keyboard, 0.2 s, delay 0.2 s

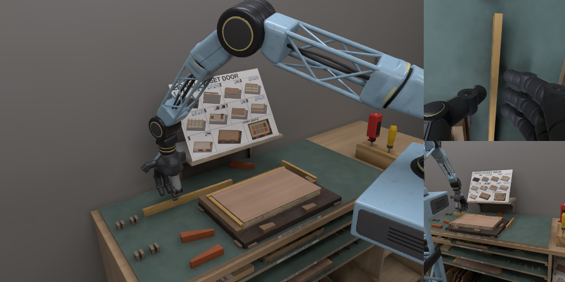R -180 677 1102, -2 99 10, -50 -10 86, 23, tips 0 -24 176, 30 22 178, 0 22 178, -30 22 178. Base. Camera 1610, -2 40 92, 100 5 0

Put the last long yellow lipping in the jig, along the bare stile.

> d1 f19 w3 e1 l1
